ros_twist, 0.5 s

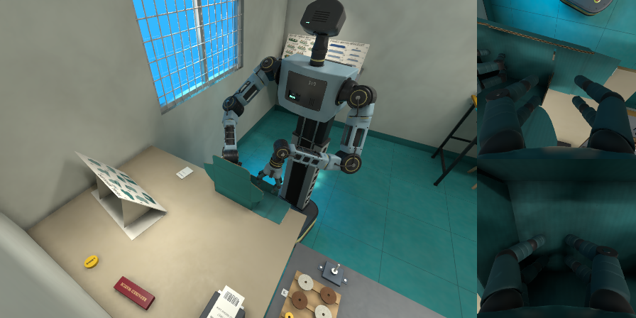R 492 -110 817, 0 -1 -100, -20 98 -1, 27, tips 19 -23 130, 19 20 130, -19 20 130, -19 -20 130. L 421 66 913, 20 -9 -98, -38 91 -16, 52, tips 19 34 131, 19 -34 131, -19 -34 131, -19 34 131. Base. Camera 1019 455 1711, -53 -52 -67, -70 72 0

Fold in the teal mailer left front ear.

right_twist: {linear: {x: 0.000, y: 0.000, z: 0.000}, angular: {x: 0.00, y: 0.00, z: 0.00}}
right_gripper: {position: 0.030}
right_thumb: {thumb_x: 0.000, thumb_y: 0.000, thumb_z: 0.000}
right_index: {index_x: 0.000, index_y: 0.000, index_z: 0.000}
right_middle: {middle_x: 0.000, middle_y: 0.000, middle_z: 0.000}
right_ring: {ring_x: 0.000, ring_y: 0.000, ring_z: 0.000}
left_twist: {linear: {x: -0.172, y: 0.079, z: -0.007}, angular: {x: -0.13, y: 0.27, z: 1.17}}
left_gripper: {position: 0.052}
left_thumb: {thumb_x: 0.000, thumb_y: 0.000, thumb_z: 0.000}
left_index: {index_x: 0.000, index_y: 0.000, index_z: 0.000}
left_middle: {middle_x: 0.000, middle_y: 0.000, middle_z: 0.000}
left_ring: {ring_x: 0.000, ring_y: 0.000, ring_z: 0.000}
cmd_vel: {linear: {x: 0.000, y: 0.000}, angular: {z: 0.000}}
